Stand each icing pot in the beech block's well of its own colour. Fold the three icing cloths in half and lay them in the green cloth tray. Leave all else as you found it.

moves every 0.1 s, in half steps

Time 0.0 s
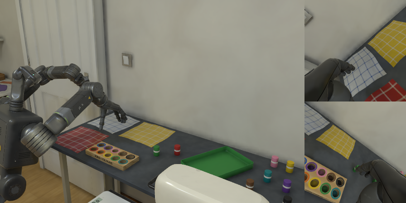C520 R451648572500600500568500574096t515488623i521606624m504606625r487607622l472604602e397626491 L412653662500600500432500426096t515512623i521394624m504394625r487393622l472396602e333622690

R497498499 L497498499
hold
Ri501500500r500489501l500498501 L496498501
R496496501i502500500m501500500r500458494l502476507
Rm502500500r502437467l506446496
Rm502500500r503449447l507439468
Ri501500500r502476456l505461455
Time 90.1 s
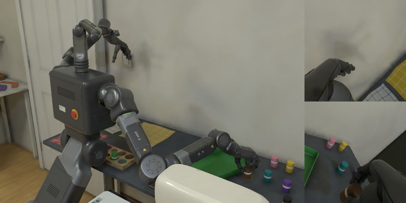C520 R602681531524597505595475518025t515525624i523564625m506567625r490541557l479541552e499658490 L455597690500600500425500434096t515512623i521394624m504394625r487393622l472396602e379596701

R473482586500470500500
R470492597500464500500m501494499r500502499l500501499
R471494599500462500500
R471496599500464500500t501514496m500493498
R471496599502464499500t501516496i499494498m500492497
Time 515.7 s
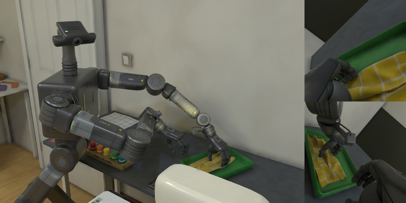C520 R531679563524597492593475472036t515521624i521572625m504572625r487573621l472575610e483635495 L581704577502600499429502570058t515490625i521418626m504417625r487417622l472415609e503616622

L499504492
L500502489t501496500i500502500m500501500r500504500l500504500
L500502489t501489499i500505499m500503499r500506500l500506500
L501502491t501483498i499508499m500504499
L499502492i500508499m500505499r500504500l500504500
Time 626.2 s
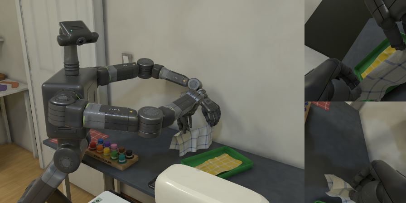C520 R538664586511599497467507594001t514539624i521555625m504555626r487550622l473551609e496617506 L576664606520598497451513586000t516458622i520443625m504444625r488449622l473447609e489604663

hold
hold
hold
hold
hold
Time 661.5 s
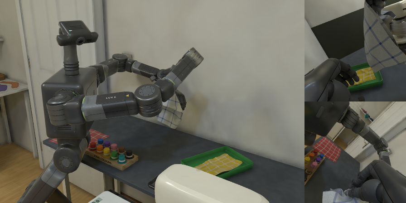C520 R516611585492598520427480565000t515541626i521552626m503550627r487548622l472549609e495595506 L529653621496589455434531568032t515477624i521430625m504430625r488429622l472427609e450604697

L485532488490500501500
L488526489492500503500
L491516493496500501500
L494508494498500501500
L494502496
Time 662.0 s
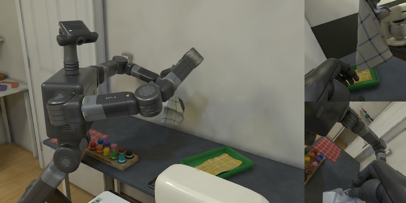C520 R516611585492598520427480565000t515541626i521552626m503550627r487548622l472549609e495595506 L526658619495587451433534566034t515478624i521428625m504428625r487428622l472426609e449607697

L497500497
Le504496499
hold
hold
hold
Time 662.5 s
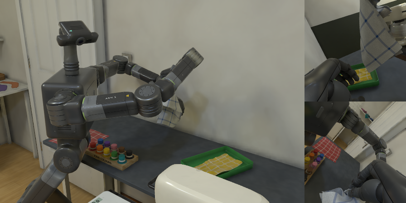C520 R516611585492598520427480565000t515541626i521552626m503550627r487548622l472549609e495595507 L526658619495587451433534566034t515478624i521428625m504428625r487428622l472426609e450607697

hold
hold
hold
hold
hold
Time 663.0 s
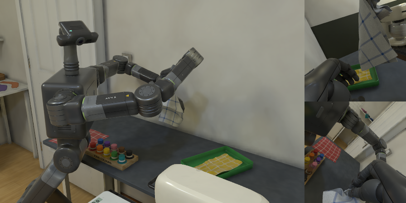C520 R516611585492598520427480565000t515541626i521552626m503550627r487548622l472549609e495595507 L526658619495587451433534566034t515478624i521428625m504428625r487428622l472426609e450607697

hold
hold
hold
hold
hold
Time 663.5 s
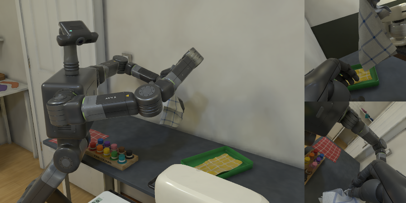C520 R516611585492598520427480565000t515541626i521552626m503550627r487548622l472549609e495595507 L526658619495587451433534566034t515478624i521428625m504428625r487428622l472426609e450607697

hold
hold
hold
hold
hold
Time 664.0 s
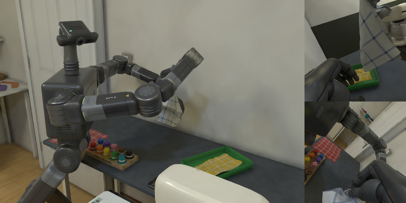C520 R516611585492598520427480565000t515541626i521552626m503550627r487548622l472549609e495595507 L526658619495587451433534566034t515478624i521428625m504428625r487428622l472426609e450607697

hold
hold
hold
hold
hold
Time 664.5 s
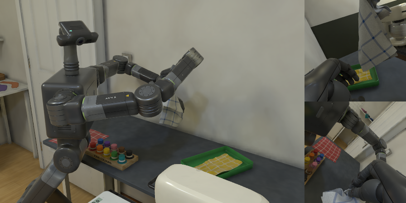C520 R516611585492598520427480565000t515541626i521552626m503550627r487548622l472549609e495595507 L526658619495587451433534566034t515478624i521428625m504428625r487428622l472426609e450607697

hold
hold
hold
hold
hold
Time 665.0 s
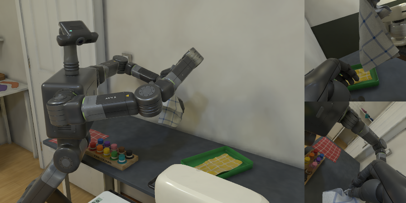C520 R516611585492598520427480565000t515541626i521552626m503550627r487548622l472549609e495595507 L526658619495587451433534566034t515478624i521428625m504428625r487428622l472426609e450607697

hold
hold
hold
hold
hold
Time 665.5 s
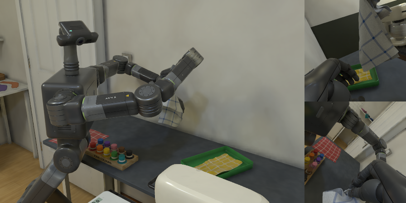C520 R516611585492598520427480565000t515541626i521552626m503550627r487548622l472549609e495595507 L526658619495587451433534566034t515478624i521428625m504428625r487428622l472426609e450607697

hold
hold
hold
Le496512501
Le494522502
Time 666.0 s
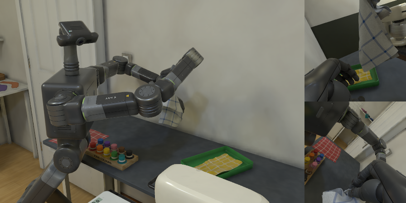C520 R516611585492598520427480565000t515541626i521552626m503550627r487548622l472549609e495596507 L526658619495587451433534566034t515478624i521428625m504428625r487428622l472426609e449608697

Le492524503
Le492524503
Re500492500 Le496530499
hold
Le494522500
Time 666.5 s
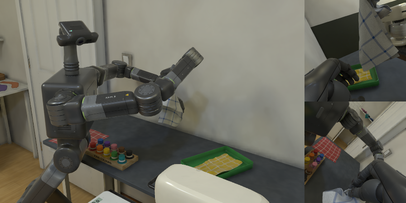C520 R516610585492598520427480565000t515541626i521552626m503550627r487548622l472549609e495594506 L526658619495587451433534566034t515478624i521428625m504428625r487428622l472426609e448614698

Le497534497
Le495534498
Le495528498
Le495528498
Le496532495
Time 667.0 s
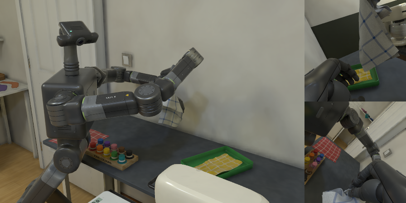C520 R516611585492598520427480565000t515541626i521552626m503550627r487548622l472549609e495595506 L526658619495587451433534566034t515478624i521428625m504428625r487428622l472426609e447622697

Le497536492
Le495536493
Le497536491
Le496540489
R499498498500502500500 Le496536489
